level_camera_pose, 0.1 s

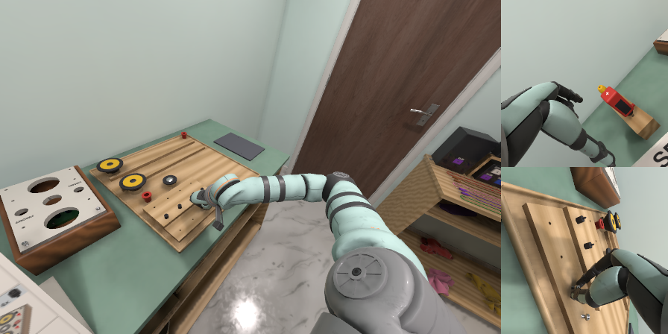R -79 497 381, 10 94 33, -95 0 30, 0, tips 13 29 105, 13 48 105, 5 37 60. L -581 211 -124, -11 99 8, 80 14 -58, 61, tips 13 11 103, 13 -89 104, 5 -37 63. Base. Head -43 29. Camera 528, 10 62 78, 99 -16 0
R480624345510594533405500530000t500500500i500500500m500500500 L355553219489599508580514442061t500500500i500500500m500500500 B500500500 E500500

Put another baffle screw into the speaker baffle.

Rt500502499i500498500 Li501500500m501501500 E501500
